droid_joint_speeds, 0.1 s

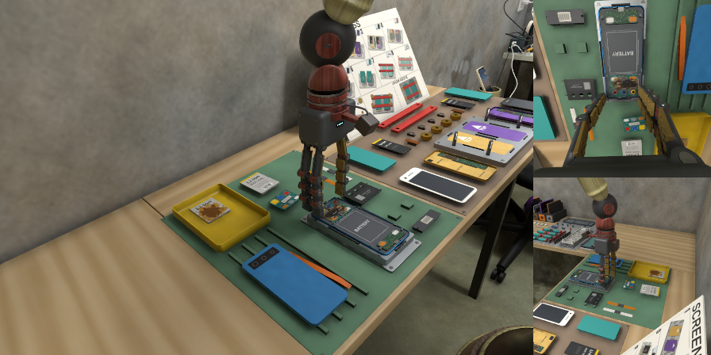R joints -14 35 37 80 0 27 42, 599 139 47, 0 0 -100, 46 89 0, 66. Torso joints 339. Camera 479 691 437, 34 -78 -52, -93 -35 -9

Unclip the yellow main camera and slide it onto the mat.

[-0.02, -0.01, -0.01, 0.00, -0.02, 0.03, 0.73, 0.80, 0.000]
